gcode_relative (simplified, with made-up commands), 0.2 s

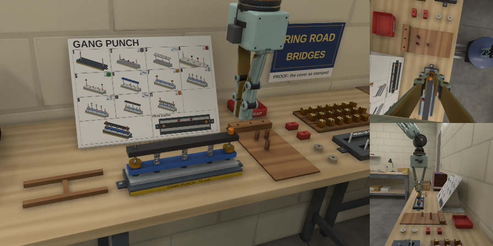R 796 225 167, 0 -1 -100, -100 0 0, 13. Camera 142 645 533, 81 -33 -48, -35 -94 6

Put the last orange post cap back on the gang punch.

G91 G1 X0.1 Y46.5 Z6.2 A0.0 B0.0 C0.0 S0.4
